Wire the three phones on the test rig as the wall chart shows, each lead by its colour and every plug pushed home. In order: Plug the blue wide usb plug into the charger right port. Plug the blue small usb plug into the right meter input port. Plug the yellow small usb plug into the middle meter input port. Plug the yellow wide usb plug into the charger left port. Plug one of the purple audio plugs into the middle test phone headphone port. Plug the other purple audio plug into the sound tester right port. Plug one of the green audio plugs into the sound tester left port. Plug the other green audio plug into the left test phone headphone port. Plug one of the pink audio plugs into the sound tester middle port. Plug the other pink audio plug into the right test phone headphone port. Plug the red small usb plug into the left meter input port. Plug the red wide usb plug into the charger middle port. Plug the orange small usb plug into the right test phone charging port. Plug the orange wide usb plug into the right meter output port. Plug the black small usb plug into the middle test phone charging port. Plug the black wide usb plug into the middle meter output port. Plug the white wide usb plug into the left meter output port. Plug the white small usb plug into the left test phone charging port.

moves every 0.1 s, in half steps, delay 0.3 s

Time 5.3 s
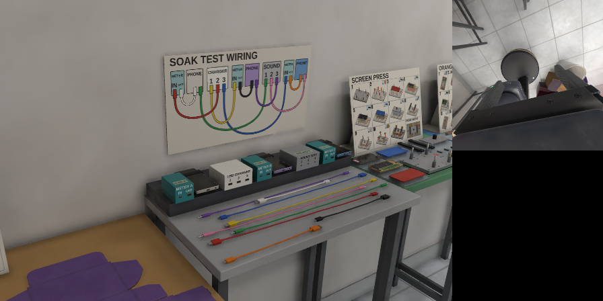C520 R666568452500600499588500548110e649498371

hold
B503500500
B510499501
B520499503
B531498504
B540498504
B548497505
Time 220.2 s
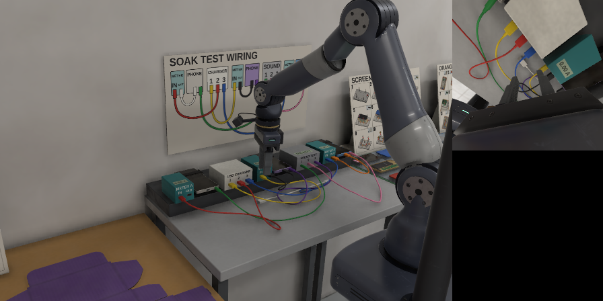C520 R527620536499600501476499597040e573511485

R503516499
R501506498
hold
hold
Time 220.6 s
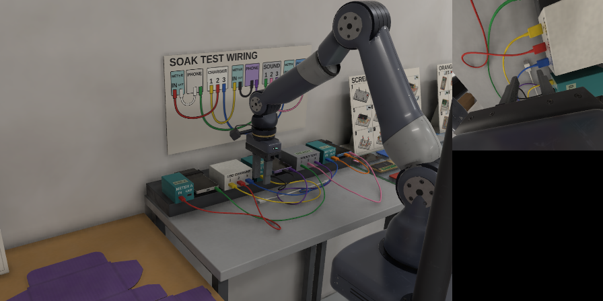C520 R525626533500600500448500585040e570513487

hold
R511502506503500503483
R518508508509498505500
R522526510511498506500
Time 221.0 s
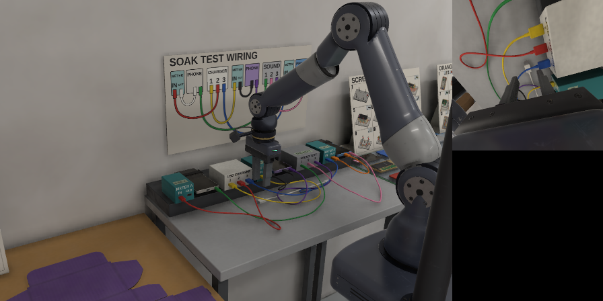C520 R525627533500600500448500585040e569513487

R519546507509498505500
R512552502
R504548499
R498540499
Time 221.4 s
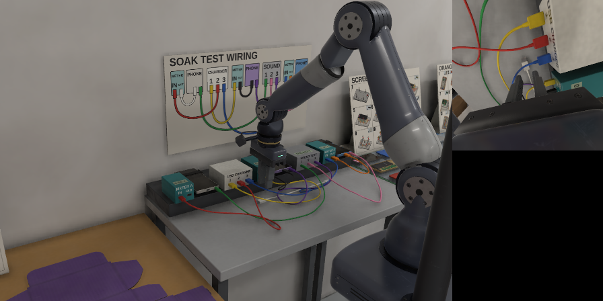C520 R528631535497600506447494584023e571513487

R494530498
R489518494
R488506492500500500477
R490502492
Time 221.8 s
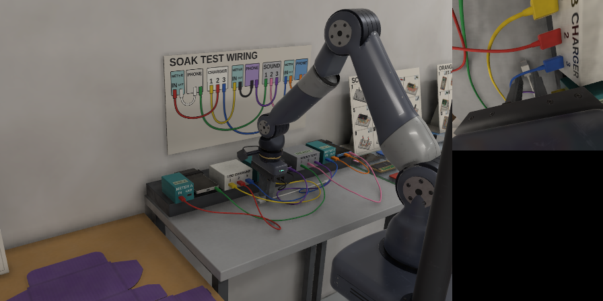C520 R529641535496600507446492584023e567517492

hold
hold
hold
hold
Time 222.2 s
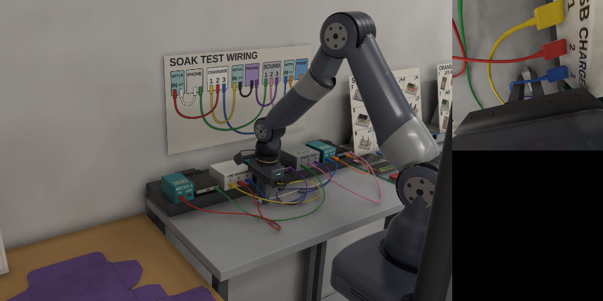C520 R527643534497600507446493584016e565518492

R509496505
R518488510
R519470511
R514452507
R508442503
